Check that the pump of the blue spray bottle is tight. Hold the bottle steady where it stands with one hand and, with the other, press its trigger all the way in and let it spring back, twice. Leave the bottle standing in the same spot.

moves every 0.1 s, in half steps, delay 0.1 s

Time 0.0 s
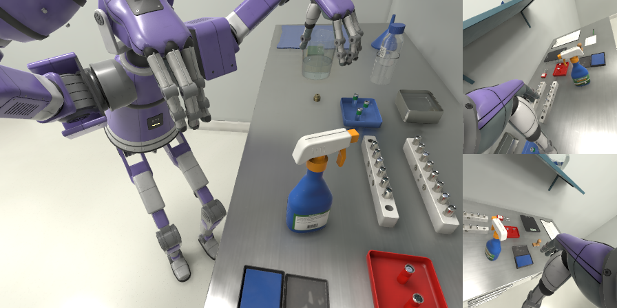C541 R478546334500600500555500417096t515488623i521606624m504606625r487607622e402534331 L545561399500600500445500583096t515512623i521394624m504394625r487393622e535543488

hold
Lm500502500
Li498500500m500519499r500511501
Li496500500m500544485r500542494
Li495500500m502555462r502563467
Lm502541456r503551448
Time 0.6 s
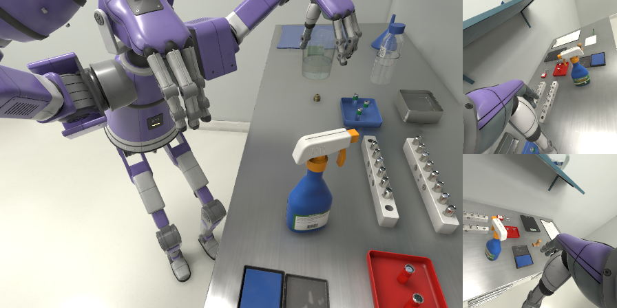C541 R478546334500600500555500417096t515488623i521606624m504606625r487607622e402534331 L545561399500600500445500583081t515512623i517394624m504438610r488437614e535543488

Li498500500m502518469r503524456
Lr501504478
Lm500501493r500501493
Li500501500r500499495
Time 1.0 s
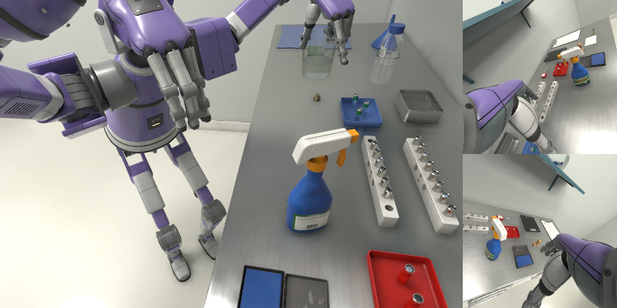C541 R478546334500600500555500417096t515488623i521606624m504606625r487607622e402534331 L545561399500600500445500583072t515512623i516395624m506456578r490461569e535543488

R504506498503500497500 L498500495496496502500t500495501i500504501r500499497
R508514494505500491500 L495500485491492504500i500504501
R513522490509502485500 L491500475483486505500t500495501i500506501
R520530485513502479500 L488500468475480509500t500497501
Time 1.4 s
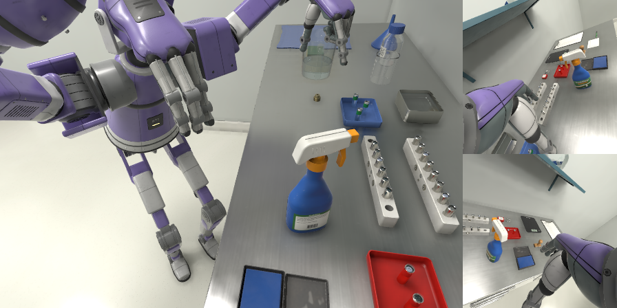C541 R480548333504600502555500417096t515488623i521606624m504606625r487607622e401535330 L544561397498600496441503581065t515508624i516399625m506457575r490460566e535543488

R521538482514502477500 L485500465474478509500t500490502i500511502m500500498r500500498
R521540482514502477500 L485502465474478509500t500497500i500501500m500500499r500500499
R518540481515502478500 L483504466474478509500t500494501i500506501
R520542480516502476500 L483504466472476510500t500489501i500511501m500500497r500500497
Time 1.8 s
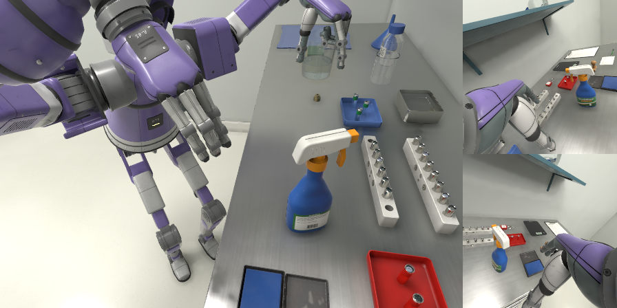C541 R485557329522597513554499416096t515488623i521606624m504606625r487607622e397546324 L540561388494596474427513567055t515501625i516406626m506457574r490460565e535543488

R520542480514502477500 L483504466474478509500t500502499i500497499m500500501r500500501
R518544481514502477500 L482506464474478509500
R518546481514502477500 L485508465472476510500
R520548480516502476500 L485510465472476510500
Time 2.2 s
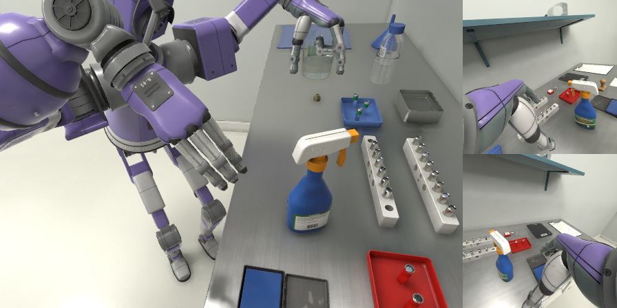C541 R490566326539590522552499415096t515488623i521606624m504606625r487607622e391557321 L537562380493589455416519551057t515502624i516404625m506457574r490460566e534541487

R521550482516502476500 L484512463474476509500
R521550482514502477500 L484512463474478509500t500501500
R523552483514502477500 L484514463472476510500
R524552485515502478500 L484518463472476510500
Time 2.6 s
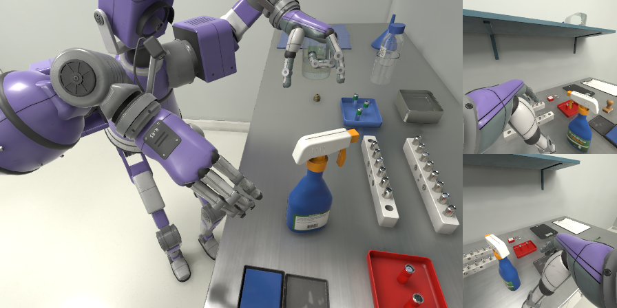C541 R495576322554579531551499414096t515488623i521606624m504606625r487607622e387568319 L533564372497578437408521532059t515504624i516403625m506457574r490460566e533535482

R524554490515500478500e484548498 L485520461474478509500
R526556491514502477500e487550499 L486522458474478509500
R526554491514502477500e492550501 L488524457474478509500e506470423
R530558493516502476500 L490528456472476510500e514480408
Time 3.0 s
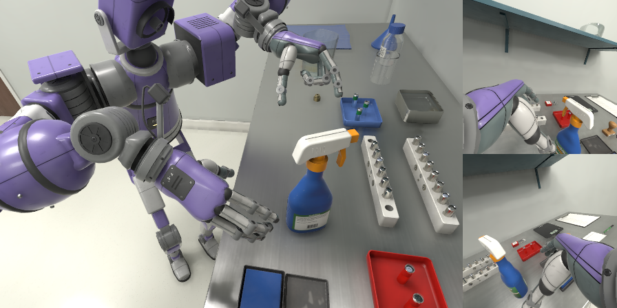C541 R500585321564567536550499413096t515488623i521606624m504606625r487607622e385576319 L531568364502567426403520515059t515504624i516403625m506457574r490460566e532529474

R529554496515502478500 L490528458474478509500e524500406
R526546500510502483500 L490526463477484508500e539532415
R524538500509502485500 L492522466481486506500e561570421
R521532502508502488500 L497518473485488505500e559586430
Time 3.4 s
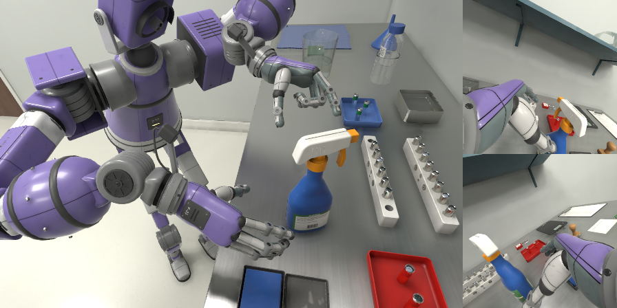C541 R506595320573554541549500413096t515488623i521606624m504606625r487607622e385587319 L529573355510553416401515498059t515504624i516403625m506457574r490460566e537528455

R516526502507500490500 L500516480489490505500e546580445
R507512501504500494500 L500510491493494503500e525548472
hold
hold
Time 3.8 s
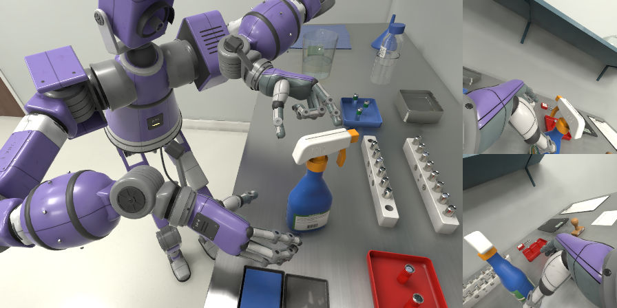C541 R509599320577548543549500413096t515488623i521606624m504606625r487607622e386592320 L529575352514547413401512491059t515504624i516403625m506457574r490460566e546543444

R500500500
R504502500t500503501i500497501m500497500r500497500
R515506509t500504501i500498501m500499500r500495500
R527508517t500516504i500491503m500495501
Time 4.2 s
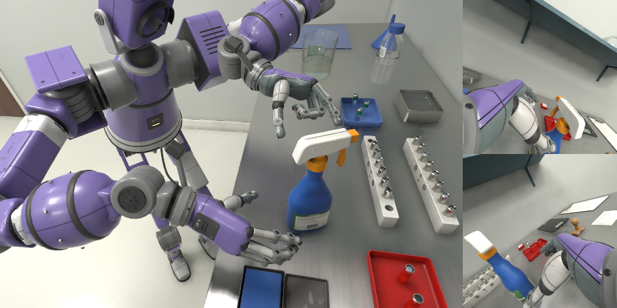C541 R510600321577548543549500413096t515490624i521604625m504605625r488604622e388593320 L529575352514547413401512491059t515504624i516403625m506457574r490460566e546543444

R539512524500498500500t500502501i500497501m500497500
R548516529t500511502i500495501m500496500
R551518532t500495499i500503499m500499500
R551518532t500504501i499500500m500499500
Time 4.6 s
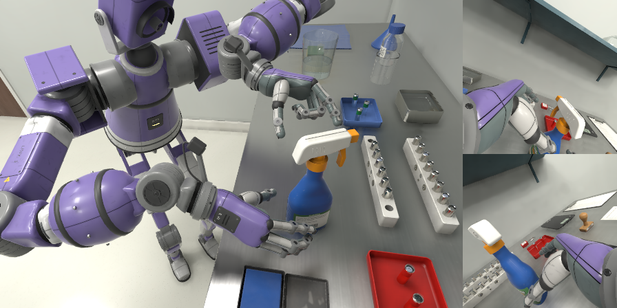C541 R519603327576548544550500413085t515499626i521598626m504601626r488602622e397597320 L529575352514547413401512491059t515504624i516403625m506457574r490460566e546543444

R545516528t500493498i500503499m500501500
R536514521
R526510515
R517508508
